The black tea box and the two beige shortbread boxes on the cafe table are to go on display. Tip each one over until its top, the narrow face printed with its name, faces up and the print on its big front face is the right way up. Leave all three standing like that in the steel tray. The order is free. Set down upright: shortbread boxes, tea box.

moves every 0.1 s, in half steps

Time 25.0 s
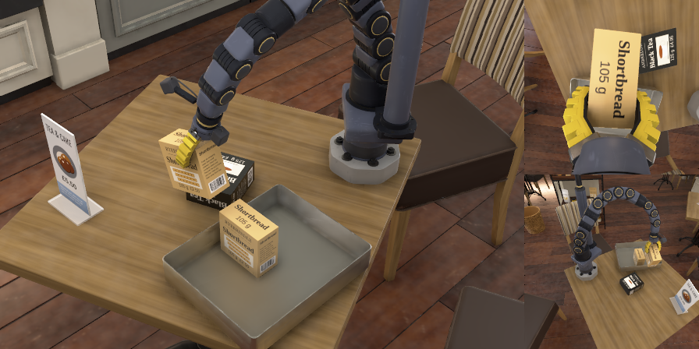C541 R473699496475594524569500573054e519623507

R533518385515506516500
R539524387515504514500e513558432
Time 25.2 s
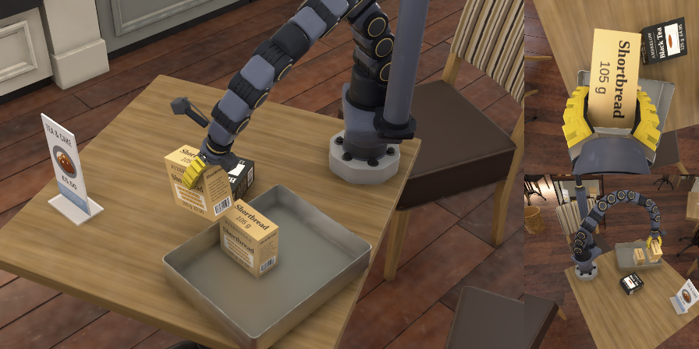C541 R477701484470591530570499571054e523629498

R540532393512504514500e501556431
R538540399512506514500e498566426
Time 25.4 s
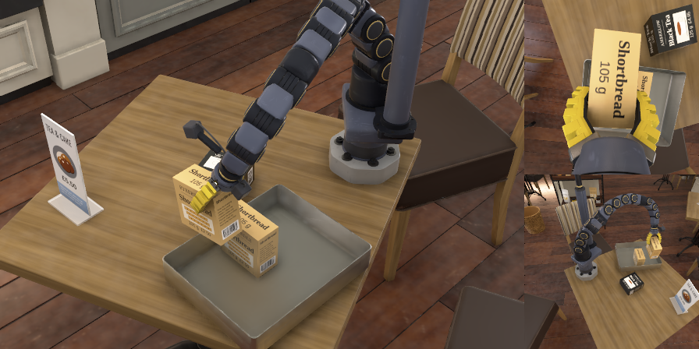C541 R482705472466587535571500571054e523635491

R537552403512504514500e498582422
R533564412510504513500e504594424
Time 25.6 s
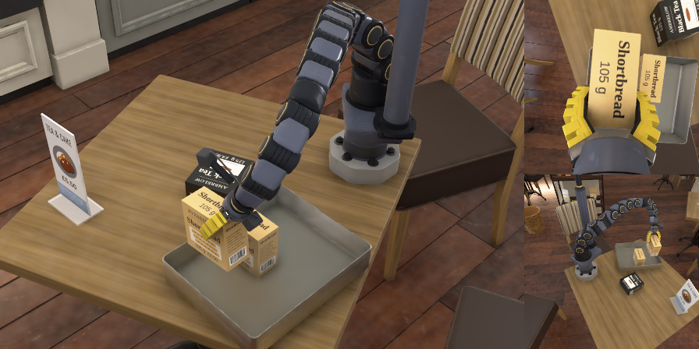C541 R486711462462584539572500569054e523644483

R523574435508502509500e505596439
R517578458505500506500
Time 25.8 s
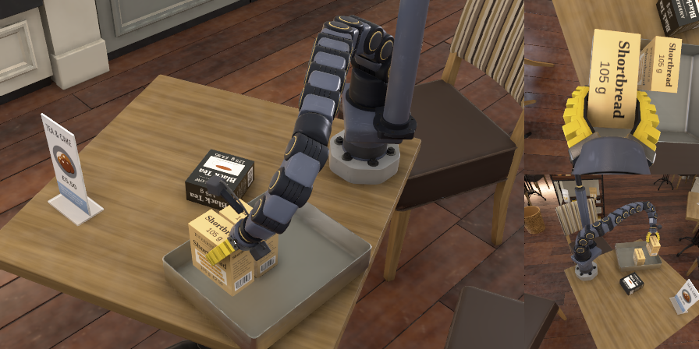C541 R488719456461582542573500569054e524655476

R508564479
R504546491502500501500
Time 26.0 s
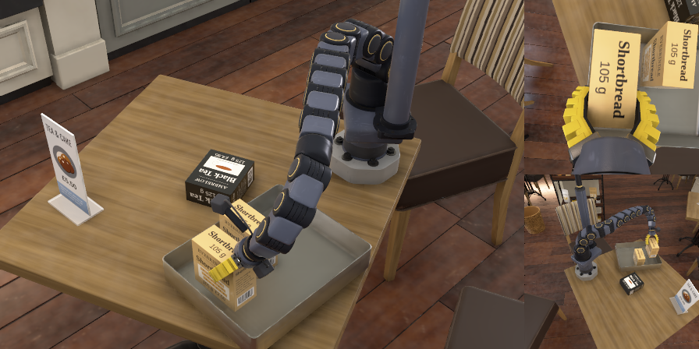C541 R489726454460581543573500569054e524663473

R500522497
hold
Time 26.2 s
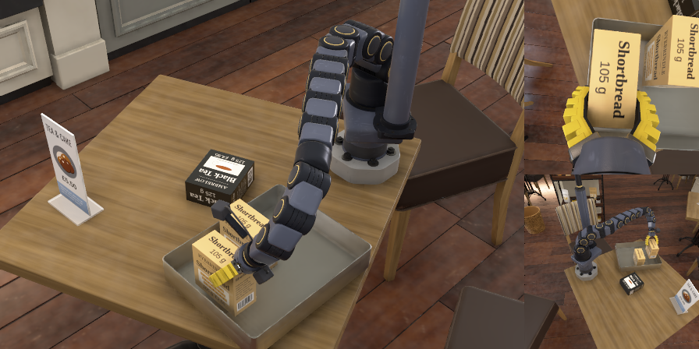C541 R489727454460581543573500569054e524666473

hold
hold
R500516500
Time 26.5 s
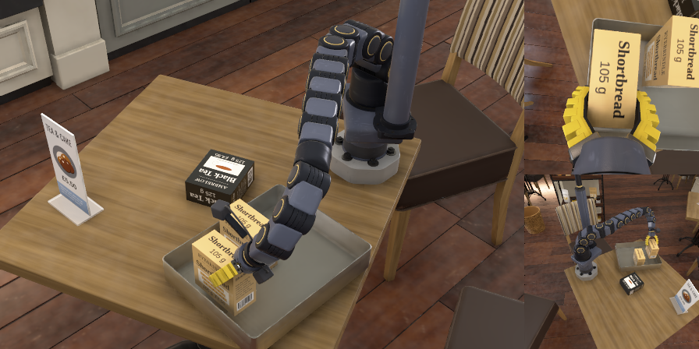C541 R489727454460581543573500569054e524666473

R499528502
R499532502
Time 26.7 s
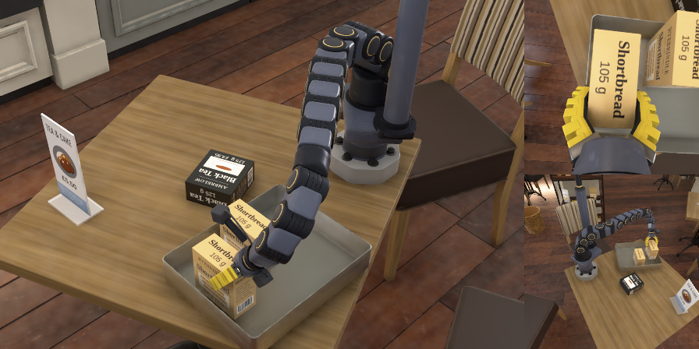C541 R489730454460581543573500569054e523668472

R499526502
R500520500
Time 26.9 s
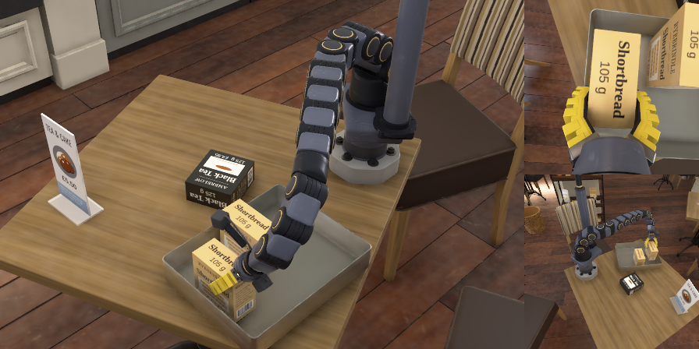C541 R488733454460581543573500569054e523670472

R500514500
hold
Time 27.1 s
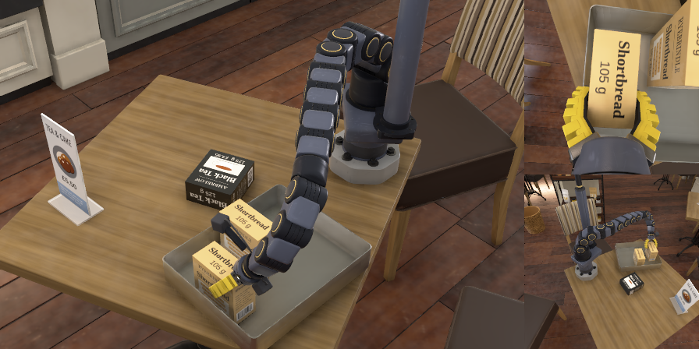C541 R488735454460581543573500569054e523672472

R500502500
hold
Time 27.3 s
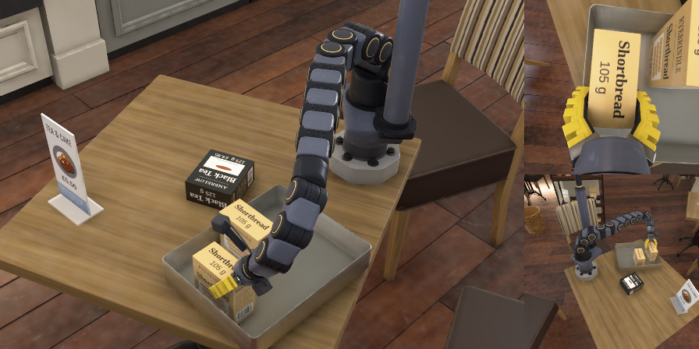C541 R488735454460581543573500569054e523672472

hold
R500502500500500500527
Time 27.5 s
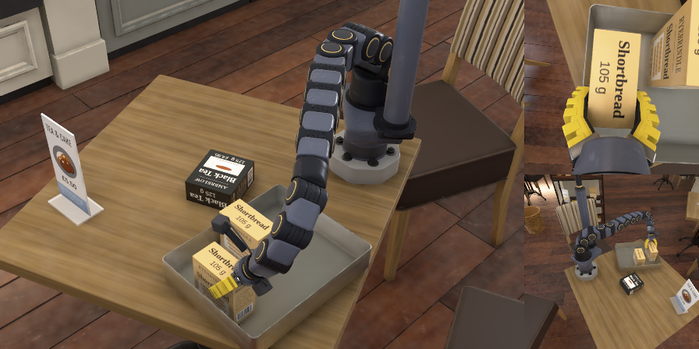C541 R488735454460581543573500569054e523672472

hold
hold
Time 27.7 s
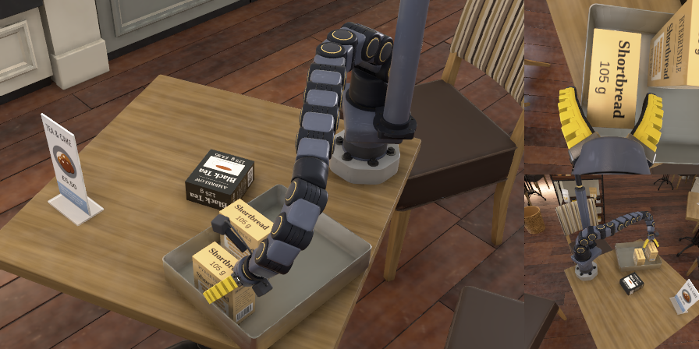C541 R488736454460581543573500569086e523672472

hold
hold
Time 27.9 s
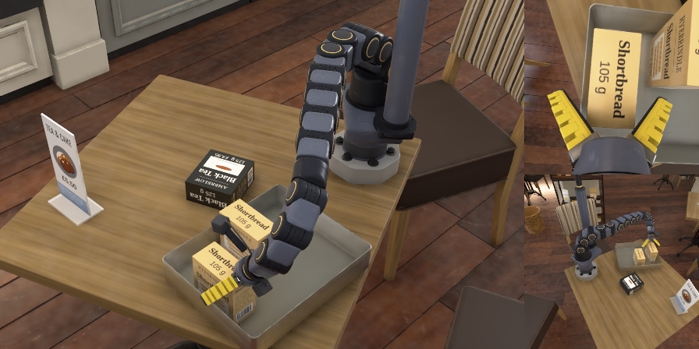C541 R488735454460581543573500569088e523672472

hold
R503478500498498499500
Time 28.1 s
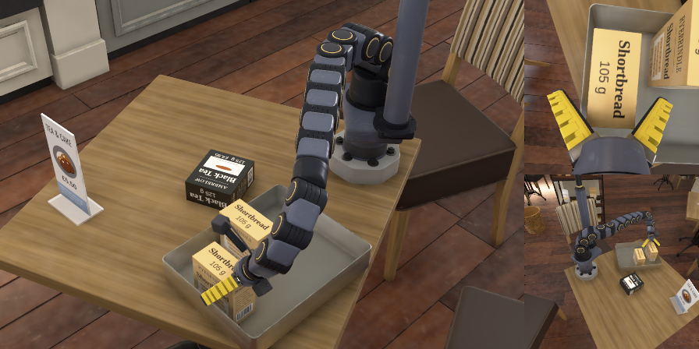C541 R488735454460581543573500569088e523672472

R506454499498496499500
R501434508497488498500
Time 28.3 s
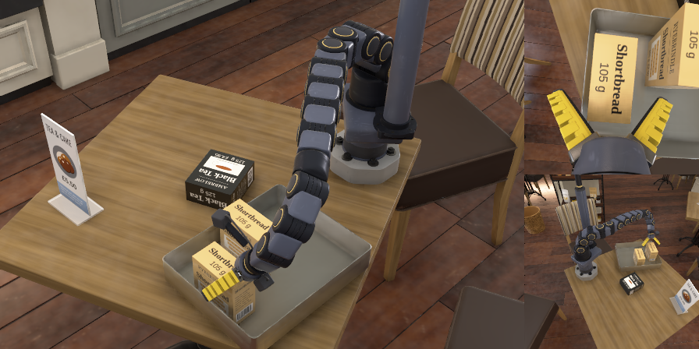C541 R489731454459581542572500570088e524668473

R493426522495480494500e508406536
R482434544493470490500e508402556
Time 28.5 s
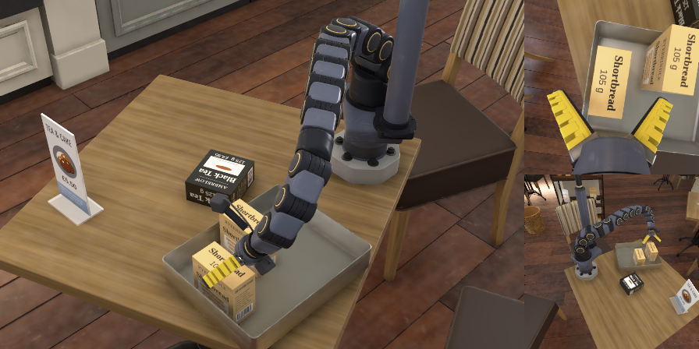C541 R488723456458583537566500575088e525657476

R472458561492464487500e513416567
R461474576492460487500e516434569
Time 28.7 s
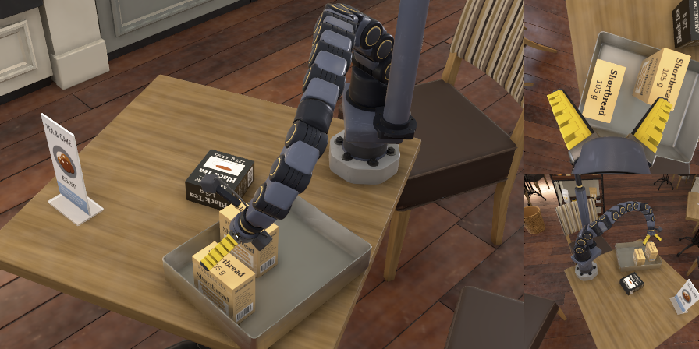C541 R486718462458586529556499583088e526648483

R455488584492454484500e514450565
R450496590494452485500e503460557
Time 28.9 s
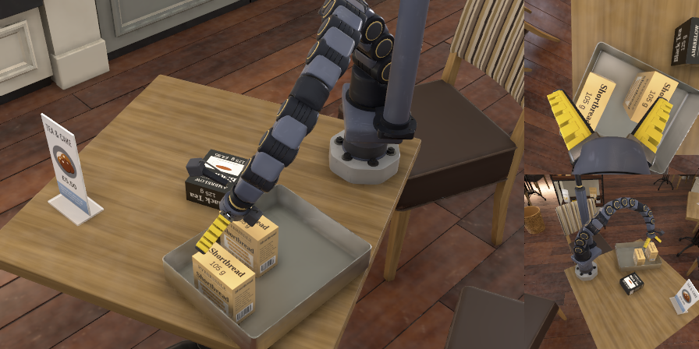C541 R481717472459589519541499591088e528643490

R446496589495452486500e475458551
R449500589497452488500
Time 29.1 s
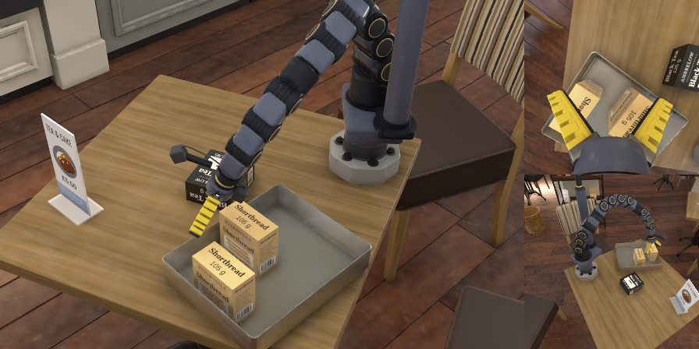C541 R475716481461591510525500597088e525638496

R455506591499450484500
R460508590501450486500
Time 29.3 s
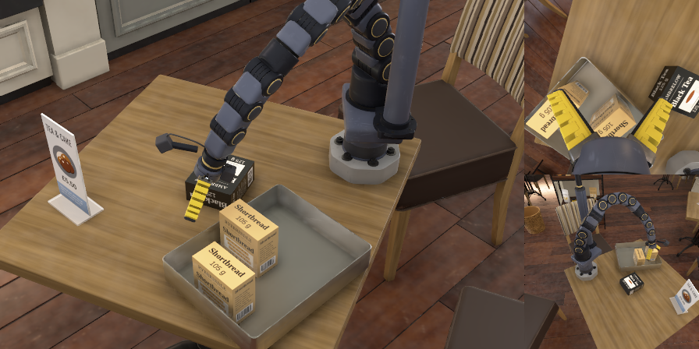C541 R470717491465594502507500600088e517633503

R465508591502448487500
R476506592503446490500
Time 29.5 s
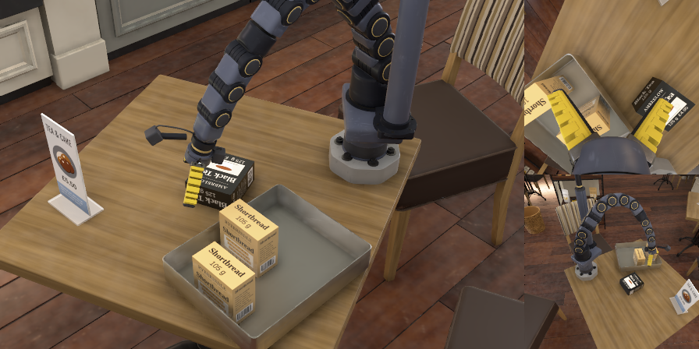C541 R466718501470595496488500599088e507630514

R490506590503448492500
R505506591505448494500
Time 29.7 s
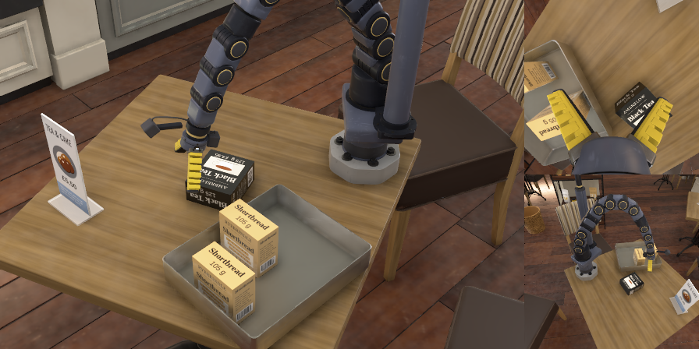C541 R465718511474596491469500595088e500628526

R519506592505448494500
R530506590505448494500
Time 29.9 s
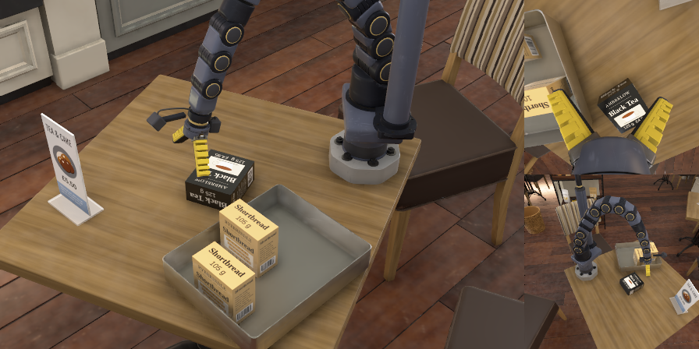C541 R466719520478597488451500587088e497627538

R541508593506446495500
R546510592505448496500
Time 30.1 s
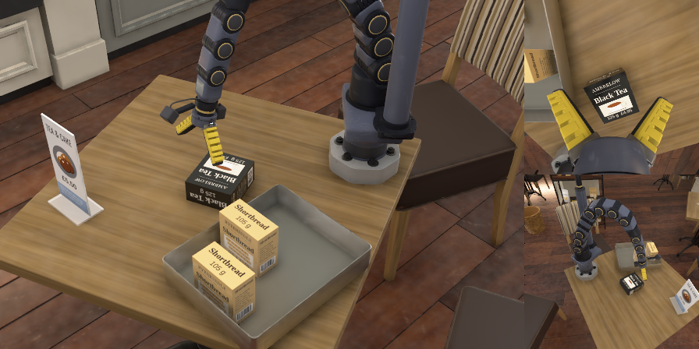C541 R471719530483597486435500576088e497627550

R555518591505448496500
R554526585505450496500
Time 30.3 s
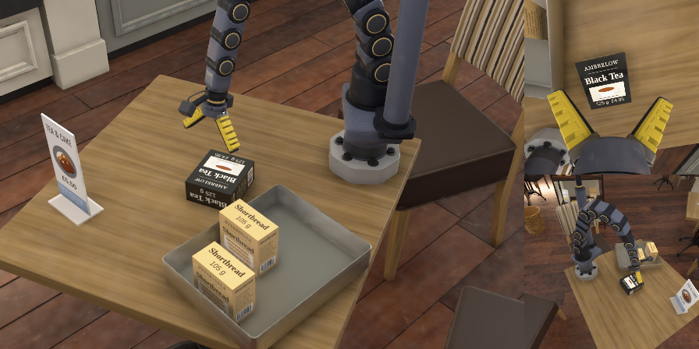C541 R477721540487598484421500562088e498627560

R550536574505458496500
R537540555504468498500
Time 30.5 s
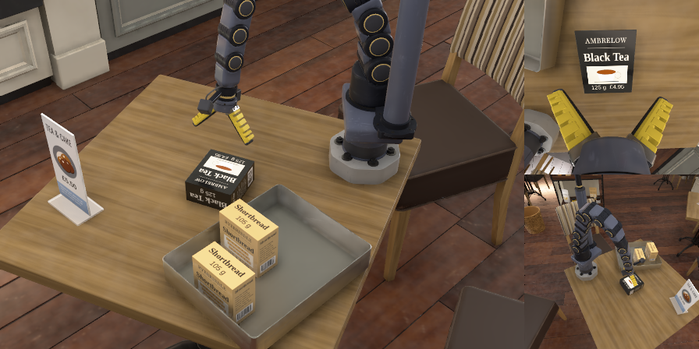C541 R482725548491598484412500548088e498630568

R525540531501480498500
R515534514
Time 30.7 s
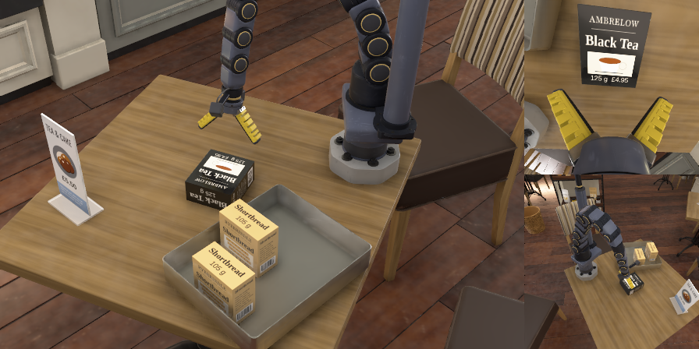C541 R485729552493598484408500540088e497633571

R504518505500498500500
hold
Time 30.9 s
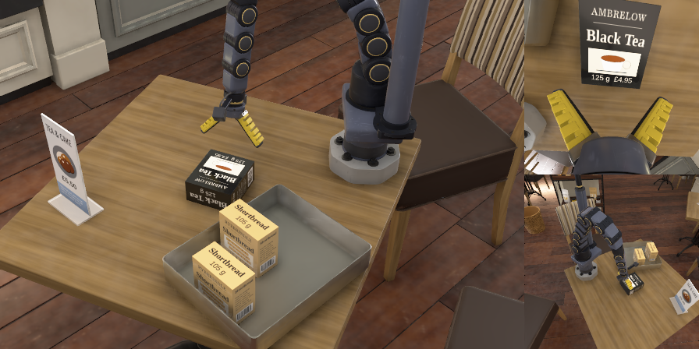C541 R486732553493598484408500539088e496635571

hold
hold
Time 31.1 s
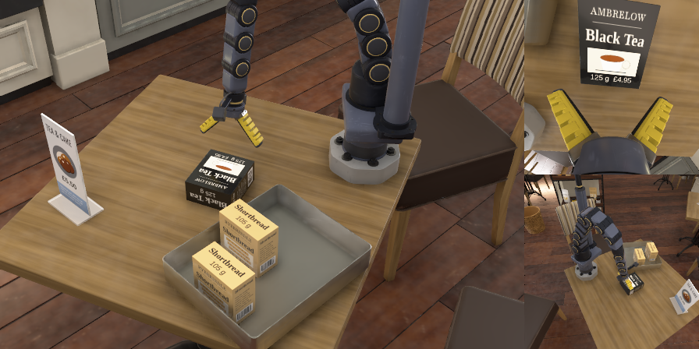C541 R485732553493598484408500539088e496635571

R503504502500502500460
R504510505500504500460
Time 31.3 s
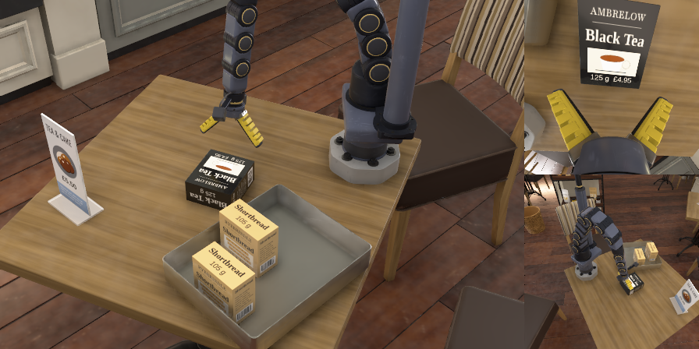C541 R486732553493598484408500540088e496635571

R502514504500502500460
R499516502
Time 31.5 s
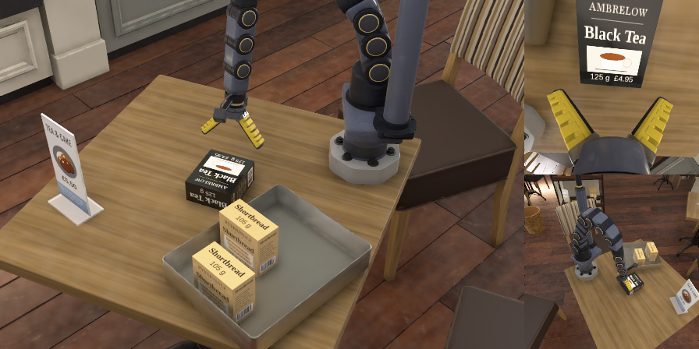C541 R486733554493598484409500541088e495636571

R500516500
R500518500500500500460
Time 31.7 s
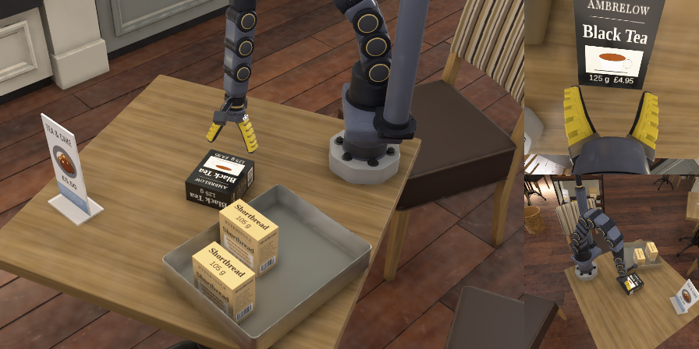C541 R486735554493598484409500540058e494638570

R500518500500500500460
R500516500500500500460
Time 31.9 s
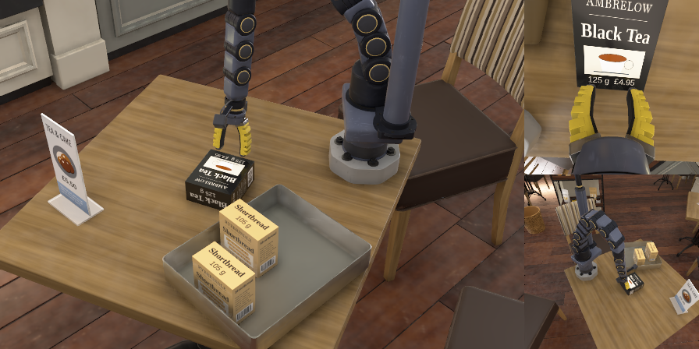C541 R486737554493598484408500540034e493640570

R500516500500500500466
R500516500
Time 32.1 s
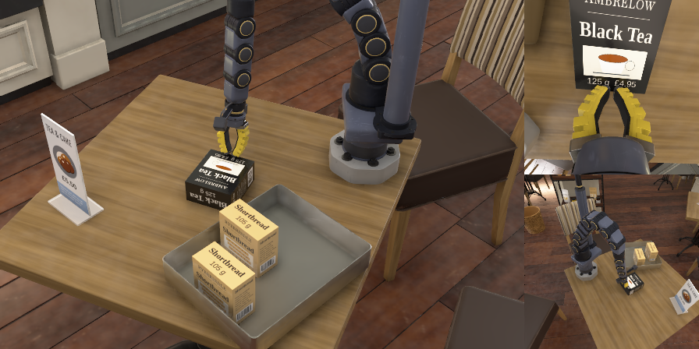C541 R486739554493598484408500540000e491641569

hold
hold
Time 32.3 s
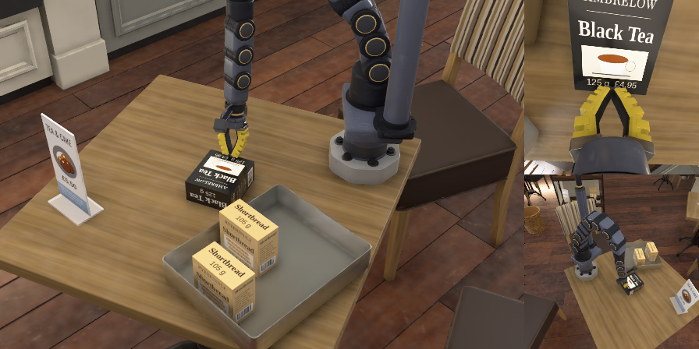C541 R486740554493598484408500540000e491642569

R504506505499502502500
R504508511495502504500
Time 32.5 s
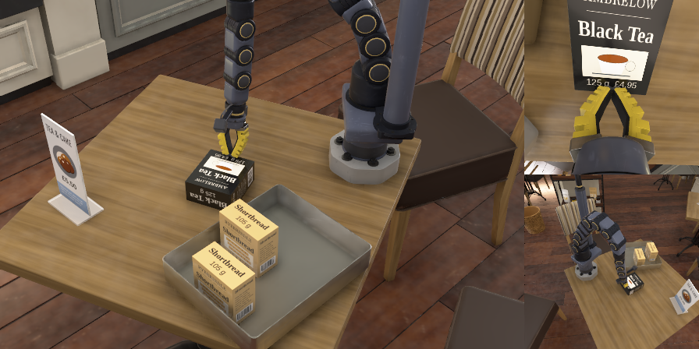C541 R486740554492598483409500541000e491642569

R506510515493500502500
R508510516492500501500
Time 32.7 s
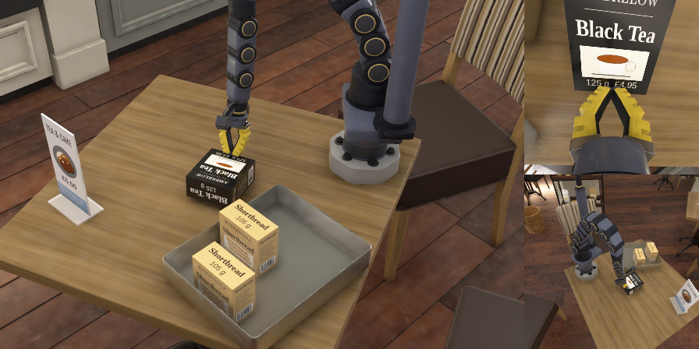C541 R487740555491598481409500541000e492643572

R508510516490500503500
R506508515492500504500
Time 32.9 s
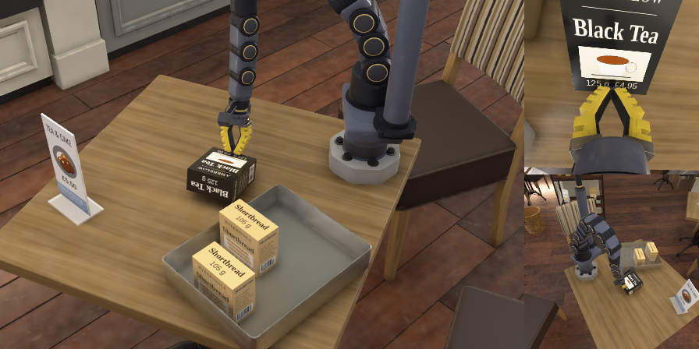C541 R487740557490597477409500541000e493644577

hold
hold
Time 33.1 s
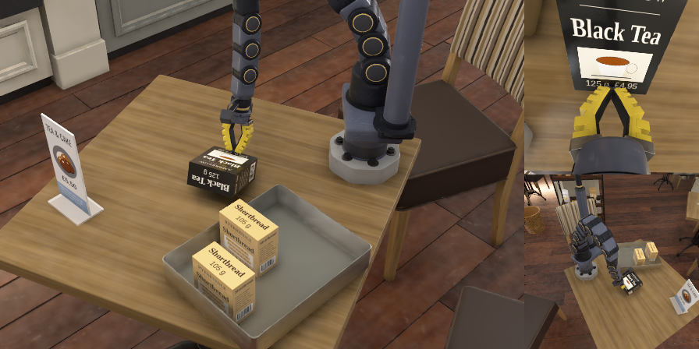C541 R488740558489596475409500541000e493644580

hold
R504508508496500502500
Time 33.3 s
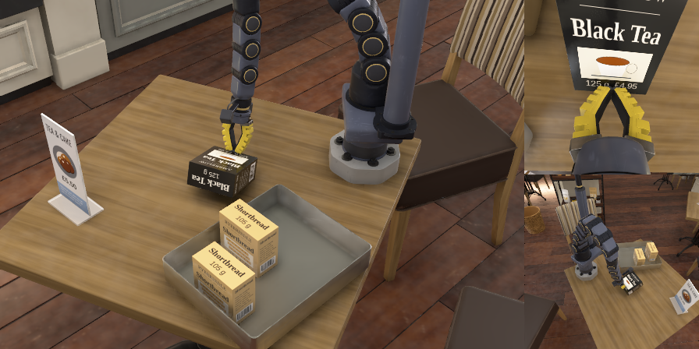C541 R488740558489596475409500541000e493644580

R506508515492500504500
R506510515489500504500
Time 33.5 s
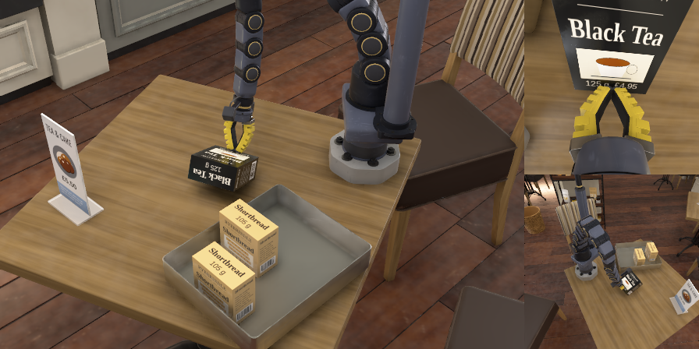C541 R489741560487595471409500541000e494645584

R505512514489500504500
R504512511489500504500
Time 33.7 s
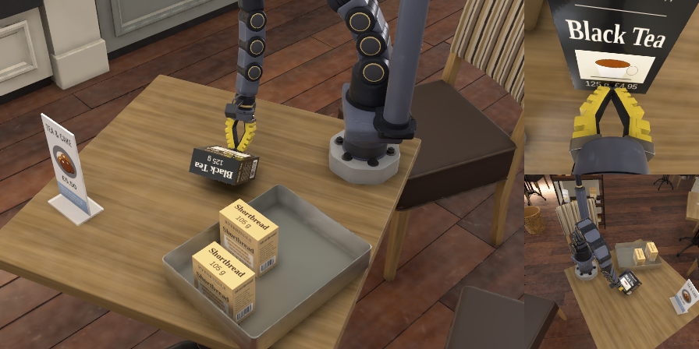C541 R489742561485593467409500541000e495647589

R502514507488500506500
R502516504488500506500
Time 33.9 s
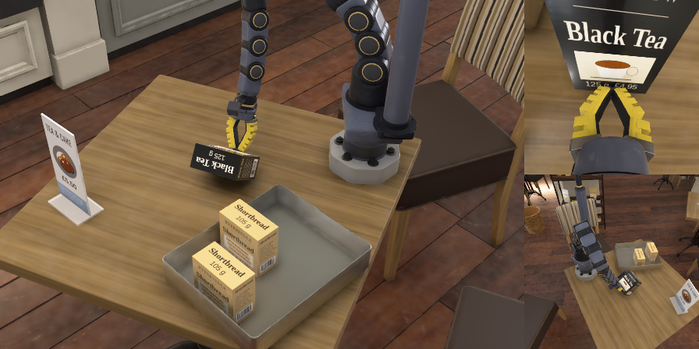C541 R490743562483591463409500541000e497650594

R502518504489500504500
R502518504489500504500
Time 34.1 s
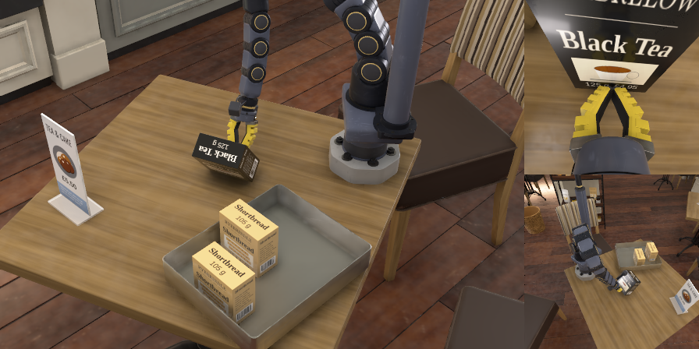C541 R490745563482590460409500541000e498653598

R502516501489500504500
R502514501489500504500
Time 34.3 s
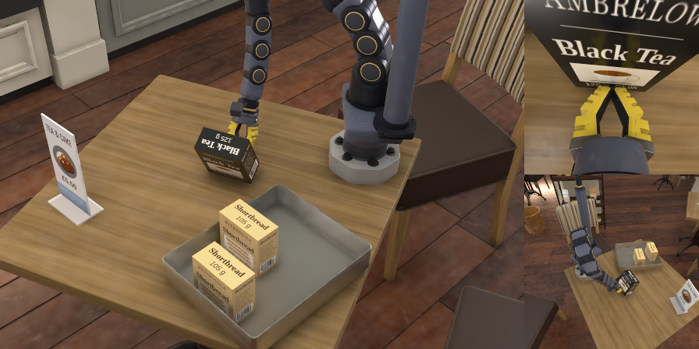C541 R490746563480588456409500541000e499657602

R500514500491500506500
R500516500492500504500
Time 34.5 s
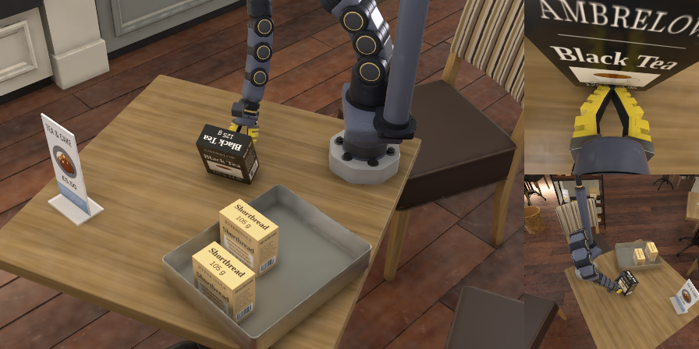C541 R490748562479586453409500541000e500660606

R500514500493500502500
R500504503496500502500
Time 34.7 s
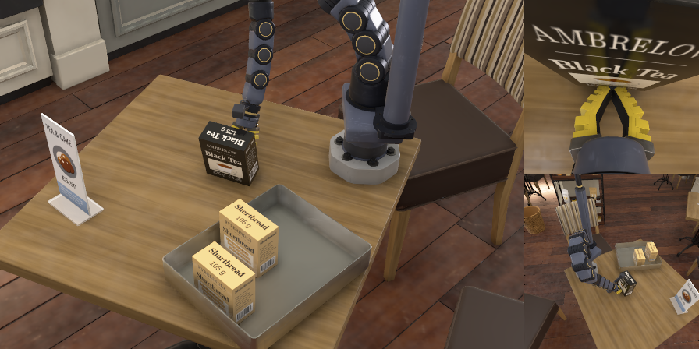C541 R490749563478584451409500541000e501663608

R500498503
hold
